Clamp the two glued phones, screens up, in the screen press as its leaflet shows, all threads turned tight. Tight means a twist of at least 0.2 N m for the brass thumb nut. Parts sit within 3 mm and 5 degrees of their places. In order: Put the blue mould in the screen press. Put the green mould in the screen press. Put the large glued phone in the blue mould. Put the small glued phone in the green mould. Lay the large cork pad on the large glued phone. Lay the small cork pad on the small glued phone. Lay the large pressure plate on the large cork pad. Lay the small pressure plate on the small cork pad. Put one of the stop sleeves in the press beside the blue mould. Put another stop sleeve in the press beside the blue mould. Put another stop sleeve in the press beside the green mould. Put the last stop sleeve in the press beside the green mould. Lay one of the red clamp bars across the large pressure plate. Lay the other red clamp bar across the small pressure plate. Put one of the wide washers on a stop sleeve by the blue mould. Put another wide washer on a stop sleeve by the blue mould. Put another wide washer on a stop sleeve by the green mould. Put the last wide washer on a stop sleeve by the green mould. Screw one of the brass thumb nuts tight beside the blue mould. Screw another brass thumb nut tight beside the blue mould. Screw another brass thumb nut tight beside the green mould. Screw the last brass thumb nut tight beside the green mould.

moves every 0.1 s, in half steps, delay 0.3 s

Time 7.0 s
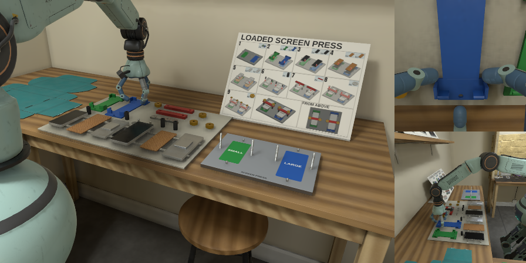C525 R448602530500600500442500582060t500462640i533519639m467518639e435501453

Rt500505495
Rm504498494
Rt500502497i501500500m500501500
R500502500t500501502i498498500m502499500
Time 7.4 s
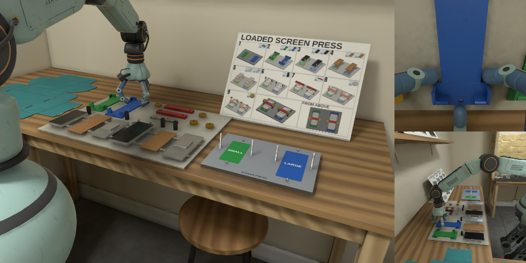C525 R449603530500600500442500582058t500463638i532519638m468518638e435502454

Rt500501504i495496499m505497500
R500498500i494496498m505496499
R500492500t500503500i493496496m505496497
R500484500t500504498i492495495m505497496
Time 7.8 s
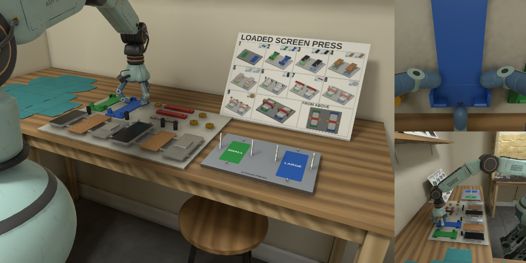C525 R448604530500600500442500582052t500467634i529517634m471517634e435503454

R500474500t500506497m506497496
R500466500
R500460500t500507497i492494496m506498498
R500466500
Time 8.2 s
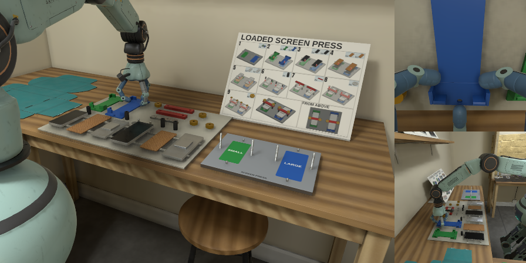C525 R449602530500600500442500582050t500465637i528517634m473515633e435501453

hold
R499496502
hold
R500500500t500508497i493493496m505498499
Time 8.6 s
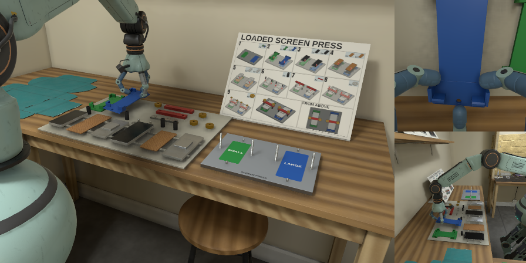C525 R449595530500600500442500582049t500465637i528517634m474514632e435496452

R512494489
R535484474498500499500
R557472460
R573464448497500501500
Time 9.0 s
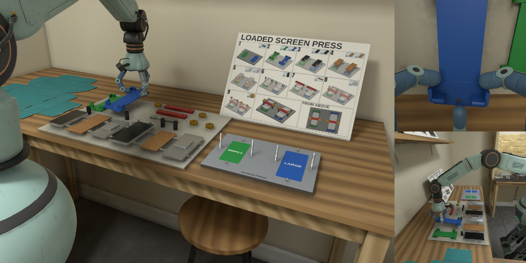C525 R448595530500600500442500582049t500465637i528517634m474515632e434496452

R577464442
R581468439497498498500t500508496i493492496m504498499
R581474439497498498500
R582482438
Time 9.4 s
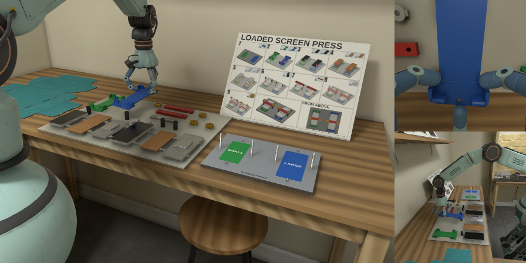C525 R459589522500600499442501582049t500465637i528517634m474515633e440487447

R586488436496500499500
R586496436
R585500437
R585500437497500498500
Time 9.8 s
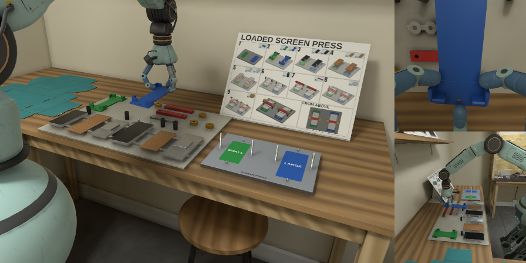C525 R477584508501600498442502581049t500465637i528517634m474515633e448478440

R586498436
R585498437497500498500
R583500436i494491496m503498499
R585502435496500499500
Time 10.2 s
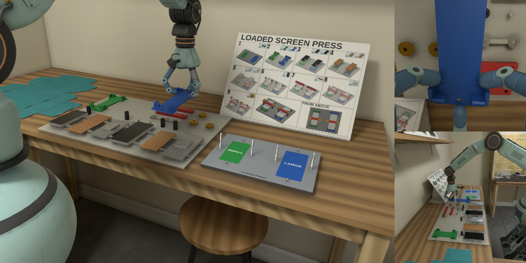C525 R495583494501600496442504581049t500465637i528517634m474515633e457474433

R586500436
R585500437497498498500
R583500436
R583498436
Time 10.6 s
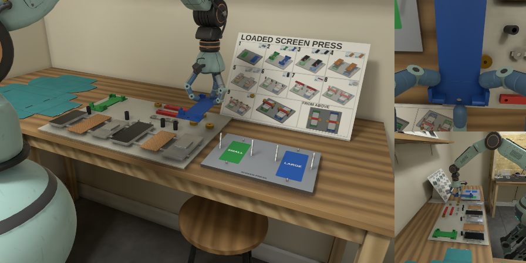C525 R514583479502600494442506581049t500465637i529516634m474514633e466474427

R585498437497500498500
R586500436
R585502437
R586500436498500499500
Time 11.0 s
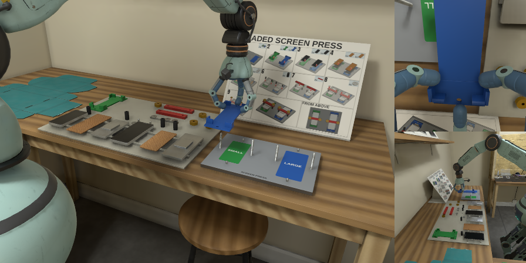C525 R532583465502600493441507580049t500465637i529516634m474514633e475476421

R585500437497500498500
R582500438
R574506442497500498500
R562516453
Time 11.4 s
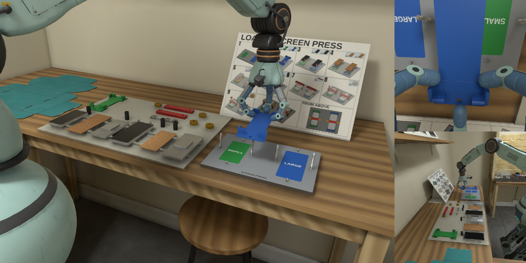C525 R550583451503600492441508580049t500465637i529516634m474514633e484481414

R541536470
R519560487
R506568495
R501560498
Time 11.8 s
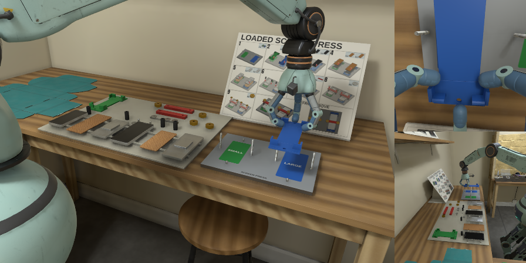C525 R566585439504599490441510580049t500465637i529516634m474514633e492490408

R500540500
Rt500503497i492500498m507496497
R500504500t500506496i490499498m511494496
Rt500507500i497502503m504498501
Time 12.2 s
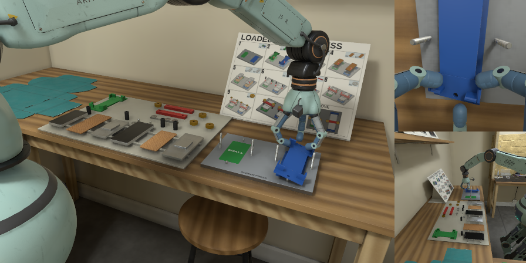C525 R569598437504599490441511580040t500471634i525510631m476513632e496499408

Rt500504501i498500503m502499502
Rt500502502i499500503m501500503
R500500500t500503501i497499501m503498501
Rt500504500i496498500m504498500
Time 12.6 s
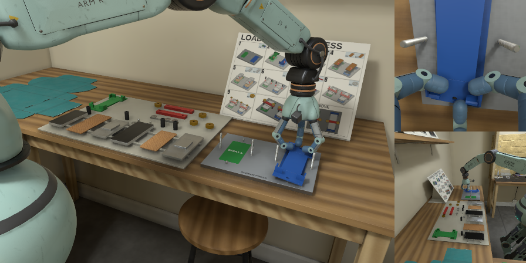C525 R569600437504599490441511580024t500477631i516509629m484509630e496501408

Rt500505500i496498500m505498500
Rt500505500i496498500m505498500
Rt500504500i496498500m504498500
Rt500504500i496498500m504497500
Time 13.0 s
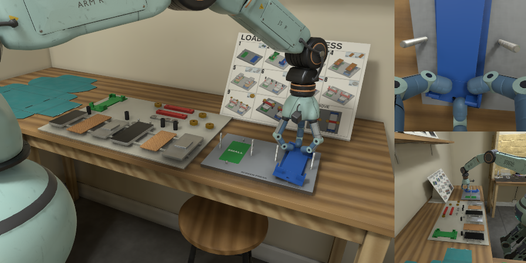C525 R569600437504599490441511580020t500481633i515509633m485508633e496501408

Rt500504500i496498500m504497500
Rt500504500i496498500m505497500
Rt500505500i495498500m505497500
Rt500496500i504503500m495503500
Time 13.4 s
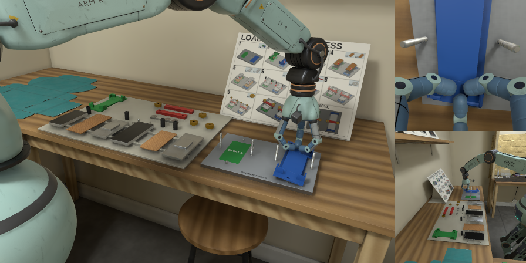C525 R569600437504599490441511580010t500486633i511506633m490506633e496501408

R500492500502500504500t500483501i516509500m483510500
R501484498505502506500t500477503i525514506m474515506
R505482496511504512500t500478506i521512507
R509482494515504520500
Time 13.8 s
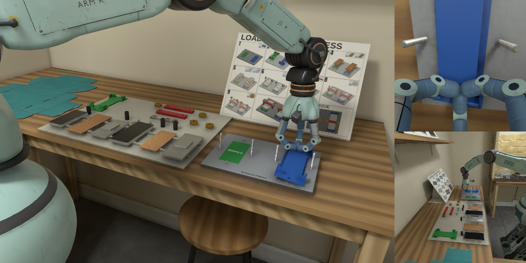C525 R569600437504599490441511580002t500490633i508505633m493504634e496501408

R513488492519506525500
R515490489520506524500
R508496491514502515500
hold
